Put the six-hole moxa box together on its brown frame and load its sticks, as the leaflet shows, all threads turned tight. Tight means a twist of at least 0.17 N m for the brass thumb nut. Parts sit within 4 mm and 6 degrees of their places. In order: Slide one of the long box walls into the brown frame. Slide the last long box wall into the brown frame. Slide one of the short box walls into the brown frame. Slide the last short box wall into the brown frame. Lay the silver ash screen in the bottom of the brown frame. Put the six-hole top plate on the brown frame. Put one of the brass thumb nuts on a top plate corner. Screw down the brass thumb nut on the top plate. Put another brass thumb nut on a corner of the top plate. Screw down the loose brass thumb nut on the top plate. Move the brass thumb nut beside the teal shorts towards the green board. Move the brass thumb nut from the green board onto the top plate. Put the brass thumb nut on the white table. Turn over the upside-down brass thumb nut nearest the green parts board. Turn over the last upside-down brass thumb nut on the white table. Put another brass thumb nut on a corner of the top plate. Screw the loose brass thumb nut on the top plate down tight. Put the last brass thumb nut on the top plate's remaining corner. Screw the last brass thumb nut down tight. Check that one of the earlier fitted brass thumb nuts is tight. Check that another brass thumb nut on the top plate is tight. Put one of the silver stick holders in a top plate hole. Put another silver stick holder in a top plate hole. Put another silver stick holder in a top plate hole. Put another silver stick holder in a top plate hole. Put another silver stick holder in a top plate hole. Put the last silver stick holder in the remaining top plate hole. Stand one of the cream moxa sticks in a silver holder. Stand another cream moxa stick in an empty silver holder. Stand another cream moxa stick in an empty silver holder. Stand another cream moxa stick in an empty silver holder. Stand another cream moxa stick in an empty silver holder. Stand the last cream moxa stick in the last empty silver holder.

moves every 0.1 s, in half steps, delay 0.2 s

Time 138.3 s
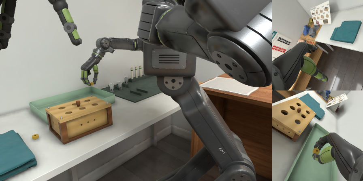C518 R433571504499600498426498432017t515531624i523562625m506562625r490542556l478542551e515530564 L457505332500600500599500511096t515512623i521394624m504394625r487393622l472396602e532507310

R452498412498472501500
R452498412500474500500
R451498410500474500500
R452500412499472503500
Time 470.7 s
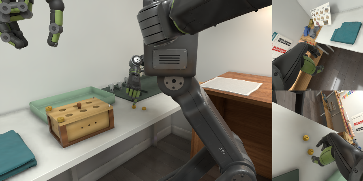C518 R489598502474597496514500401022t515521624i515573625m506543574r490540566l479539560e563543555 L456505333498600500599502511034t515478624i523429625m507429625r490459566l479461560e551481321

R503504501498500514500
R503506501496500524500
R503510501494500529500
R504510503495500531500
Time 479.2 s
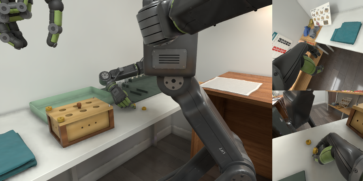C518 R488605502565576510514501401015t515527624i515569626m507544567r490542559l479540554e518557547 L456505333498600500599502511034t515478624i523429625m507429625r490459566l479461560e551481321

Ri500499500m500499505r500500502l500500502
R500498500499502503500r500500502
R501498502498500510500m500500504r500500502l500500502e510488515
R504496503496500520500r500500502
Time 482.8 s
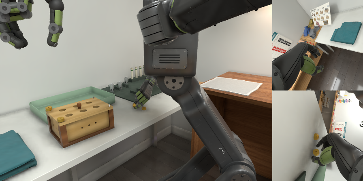C518 R492605503425566490514501401022t515522624i515573625m507544574r490540566l479539560e576526557 L456505333498600500599502511034t515478624i523429625m507429625r490459566l479461560e551481320

Rt500504500i500495500
Ri500495500
Rt500504500i500495500
Rt499500500i500499500
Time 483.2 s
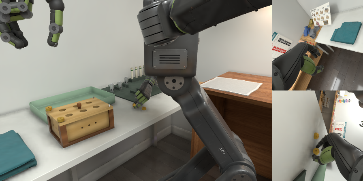C518 R491605504425566490514501401013t515527624i515567625m507544574r490540566l479539560e577527556 L456505333498600500599502511034t515478624i523429625m507429625r490459566l479461560e550481320

Rt500504499i501495499r500500499
Rt500508498i501491497m500500497r500500497l500500498
Rt501512497i501488496l501500497
Rt501511497m500500497r500500497
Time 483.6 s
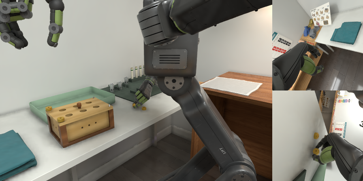C518 R491605504425566490514501401011t515528624i515565626m507544574r490540566l479539560e577527556 L456505333498600500599502511034t515478624i523429625m507429625r490459566l479461560e550481320

Rt501512497m500500497r500500497l501501497
Rm500500497r500500497
Rm500500497r500500497l500500498
Rm500500497r500500497l500500498
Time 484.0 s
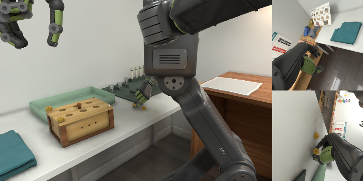C518 R491605504425566490514501401010t515529624i515563625m507544570r490540562l479539556e577527556 L456505333498600500599502511034t515478624i523429625m507429625r490459566l479461560e550481320

hold
Rm500500497r500501498l500501498
hold
R497498499m500500497r500501498l500501498
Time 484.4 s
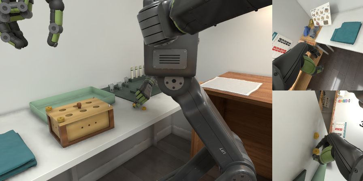C518 R491605504425566490514501401010t515529624i515563625m507544566r490540559l479540553e577527556 L456505333498600500599502511034t515478624i523429625m507429625r490459566l479461560e551481320

hold
hold
Rm500501500r499502499l500501499
hold
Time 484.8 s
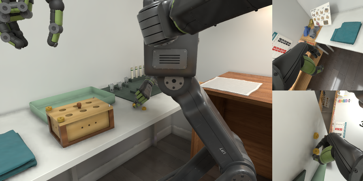C518 R491605504425566490514501401010t515529624i515563625m507544563r491541556l478541551e577527556 L456505333498600500599502511034t515478624i523429625m507429625r490459566l479461560e551481320

R497498499500500496500
R497496499501500488500
R496494500502500481500
R493492499502500472500
R493490499504500467500
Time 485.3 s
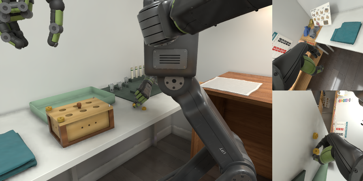C518 R491605503429570490514501401010t515529624i515563625m507545563r490543556l478542550e574525559 L456505333498600500599502511034t515478624i523429625m507429625r490459566l479461560e551481320

R494490501506500466500
R494492501506500466500e465500510
R496492500505500464500
R494494501505502464500
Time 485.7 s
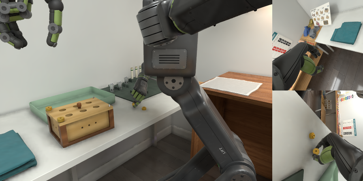C518 R490603503448585492515500401010t515529624i515563625m507545563r490543556l478542550e558517568 L455505333498600500599502511034t515478624i523429625m507429625r490459566l479461560e551481320

R494496501506502466500
R491498500506500466500
R491498500505500464500
R491498500506502466500
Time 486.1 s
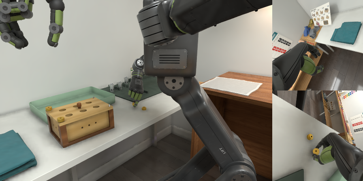C518 R491603503471596496514500401010t515529624i515563625m507545563r490543556l478542550e554524567 L456505333498600500599502511034t515478624i523429625m507429625r490459566l479461560e551481321

R493498499506500466500
R491498500506500466500
R491498500504500467500
R493500499504500467500
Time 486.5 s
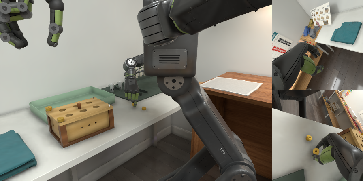C518 R490603503497600500514500401010t515529624i515563625m507545563r490543556l478542550e548536564 L456505333498600500599502511034t515478624i523429625m507429625r490459566l479461560e551481321

R493500499506500466500
R493502499506500466500
R491502500506500466500
R492504502506500466500
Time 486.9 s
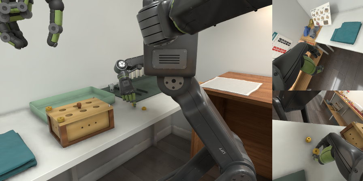C518 R490603502522597503514500401010t515529624i515563625m507545563r490543556l478542550e538545559 L456505333498600500599502511034t515478624i523429625m507429625r490459566l479461560e551481321

R493506499506500466500
R493506499506500466500
R494506501506500466500
R496506500506500471500
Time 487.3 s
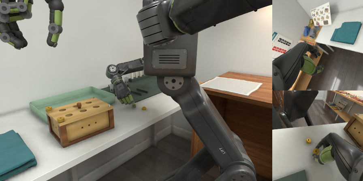C518 R489604502547588507514500401010t515529624i515563625m507545563r490543556l478542550e528552554 L456505333498600500599502511034t515478624i523429625m507429625r490459566l479461560e551481321

R496504500505500478500e469506486
R498502501502500486500
R498500501
hold
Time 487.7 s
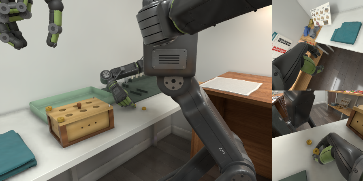C518 R489605502564576509514500401010t515529624i515563625m507545563r490543556l478542550e519555550 L455505333498600500599502511034t515478624i523429625m507429625r490459566l479461560e551481321

hold
Rt502512497
hold
R501500502
hold
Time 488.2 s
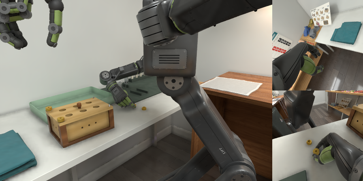C518 R489605502565576509514500401010t515529624i515563625m507545563r490543556l478542550e518555549 L456505333498600500599502511034t515478624i523429625m507429625r490459566l479461560e551481321

R501500502
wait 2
R492496497e489494501
R484494490e479492499
R477496485e471492496
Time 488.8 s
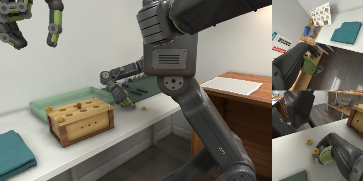C518 R489605502565576509514500401010t516529624i515563625m507545563r490543556l478542550e518555549 L456505333498600500599502511034t515478624i523429625m507429625r490459566l479461560e551481321

R474500484e471498492
R478502486
R487504491
R494506496
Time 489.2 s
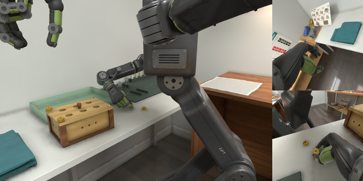C518 R485604499565576509514500401010t516529624i515563625m507545563r490543556l478542550e513554548 L455505333498600500599502511034t515478624i523429625m507429625r490459566l479461560e551481321

R498506501t500509497i501492498
R499504503t500503499i500497499
Rt500499500i500501500
Rt500497500i500503500
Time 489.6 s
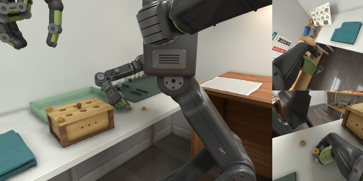C518 R483606498565576509514500401010t516529624i515563625m507545563r490543556l478542550e511554547 L455505333498600500599502511034t515478624i523429625m507429625r490459566l479461560e551481321

Rt500495500i500505500
Rt500493500i500508500m500498503r500498504l500498504
Rt499493500i500509500m499499506r500499504l501497504
Rt498494500i499509500m499500506r500498507l500499504
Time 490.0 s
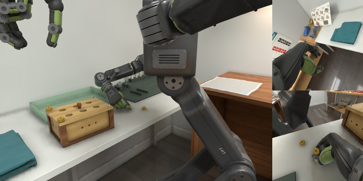C518 R483606498565576509514500401015t516525624i515566625m507545563r490543556l478542551e511554547 L455505333498600500599502511034t515478624i523429625m507429625r490459566l479461560e551481321

Rm500500506l500500502
Ri499504501m500500505r500499505l500500502
Rt499504500i500499501l501499504
Rt500509499i501494500m500500501r500501500l501499502
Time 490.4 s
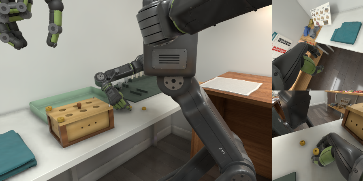C518 R483606498565576509514500401025t516520624i515574625m506544571r490540563l478540555e511554547 L456505333498600500599502511034t515478624i523429625m507429625r490459566l479461560e551481321

Rt500514498i501489498m500500497r500500497l501501498
R501500502i501489498r500500497l501501497
R501490502499498507500t500504499i500495499m500500497r500500497
R503478501498496514500t499490502i499507502m500500502r500500502l500500502
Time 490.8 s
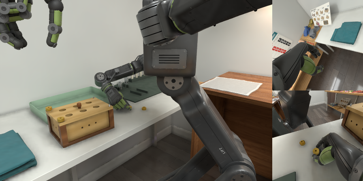C518 R483606498565576509514500401010t516530623i516566624m506544570r490540563l479540556e511555547 L455505333498600500599502511034t515478624i523429625m507429625r490459566l479461560e551481321

R504474500496494520500t499488502i498508502m500500502r500501503
R503482501496496515500i499507501m500500502
Rt500498500i500501500m500500502r500500502l500500502
hold
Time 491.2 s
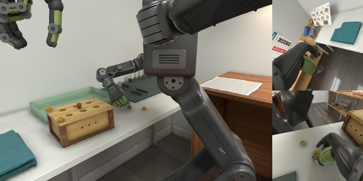C518 R483602498556583510517500401023t515521625i515573626m506544572r490541564l479540557e513553549 L455505333498600500599502511034t515478624i523429625m507429625r490459566l479461560e551481321

R498500501500500500500t500502500m500500502
R500496500498498505500l500499501
R503490501496496511500
R505484502495494518500
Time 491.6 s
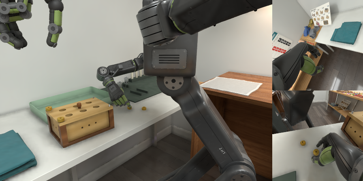C518 R483602498554584510517500402023t515521625i515573626m506544574r490540566l478540559e514552550 L455505333498600500599502511034t515478624i523429625m507429625r490459566l479461560e551481321

R509480500494492525500
R513482500493492530500
R520488499491492531500
R524496499493492530500
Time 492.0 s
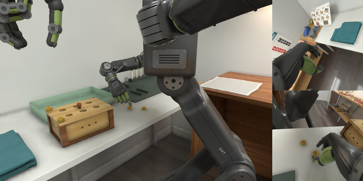C518 R483598498539591509522500403022t515521625i515573626m506544574r490540566l478539560e518550553 L455505333498600500599502511034t515478624i523429625m507429625r490459566l479461560e551481321

R527498500492492529500
R531498500490490529500
R533498499488490530500
R534500497488490530500
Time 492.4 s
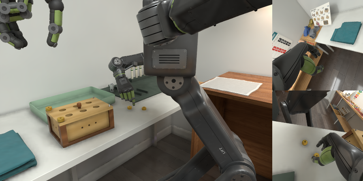C518 R488598497517598505529500404022t515521625i515573626m506544574r490540566l478539560e528545559 L456505333498600500599502511034t515478624i523429625m507429625r490459566l479461560e551481321

R534500497489492528500
R535500498489492528500
R533500499487490529500
R532500498485490529500
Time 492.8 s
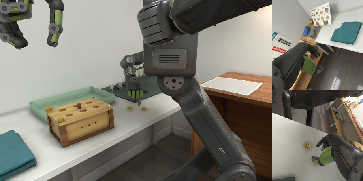C518 R495598496494600498535500406022t515521625i515573626m506544574r490540566l478539560e541537564 L456505333498600500599502511034t515478624i523429625m507429625r490459566l479461560e551481321

R530502498485492529500
R527502500486492527500
R521502501486490527500
R516508501485490528500
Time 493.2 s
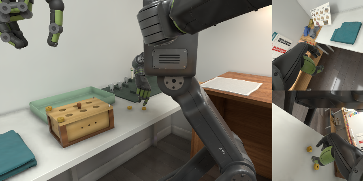C518 R501598496472595487542500409022t515521625i515573626m506544574r490540566l478539560e550522569 L456505333498600500599502511034t515478624i523429625m507429625r490459566l479461560e551481321

R512516501485490528500
R506522504485490528500
R504526505485490528500
R502524504486492522500
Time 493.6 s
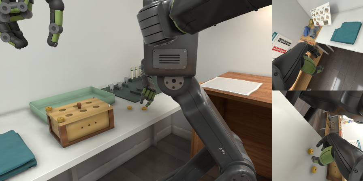C518 R504600495455585475548500412022t515521625i515573626m506544574r490540566l478539560e552513570 L456505333498600500599502511034t515478624i523429625m507429625r490459566l479461560e551481321

R499516503488494517500
R496510497491494513500
R497508495491494513500e533528486
R497508499493496512500e558540474
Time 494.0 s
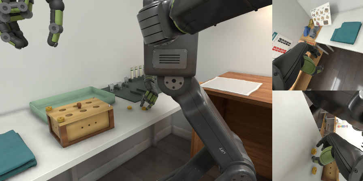C518 R504604496444575465553500415022t515521625i515573626m506544574r490540566l478539560e554514570 L456505333498600500599502511034t515478624i523429625m507429625r490459566l479461560e551481321

R502508504493496512500e576548460
R504506507495498512500e570544457
R502504508e540524473
hold
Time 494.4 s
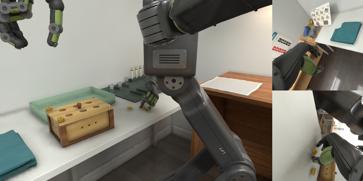C518 R504606496438567459556500417022t515521625i515573626m506544574r490540566l478539560e565522564 L456505333498600500599502511034t515478624i523429625m507429625r490459566l479461560e551481321

Ri500499499
Rt501500499i500498499
R497500499500500500500
R496500500t502500500
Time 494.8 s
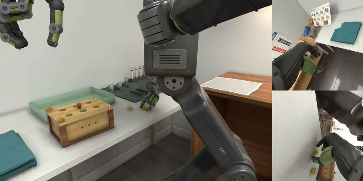C518 R504606496437566459556501417022t514521625i515573625m506544574r490540566l478539560e570525561 L456505333498600500599502511034t515478624i523429625m507429625r490459566l479461560e550481320

hold
R496502502
Rt501502500i500499500
Rt501504500i500496500
hold
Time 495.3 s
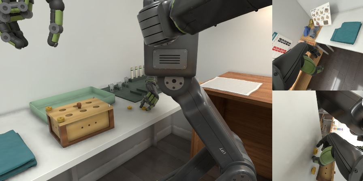C518 R504606496437566459556501417021t514522624i515572625m506544574r490540566l478539560e570525561 L456505333498600500599502511034t515478624i523429625m507429625r490459566l479461560e550481320

Rt501504500
Rt501504500i500496500
Rt501504500i500495500
Rt502504500i501495500
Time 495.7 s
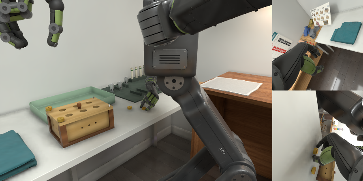C518 R504606496437566459556501417017t514525624i514570625m506544574r490540566l478539560e570526561 L456505333498600500599502511034t515478624i523429625m507429625r490459566l479461560e550481320

Rt501504500i501494500
Rt501504500i501494500
Rt501504500i501494500
Rt501501500i501497499
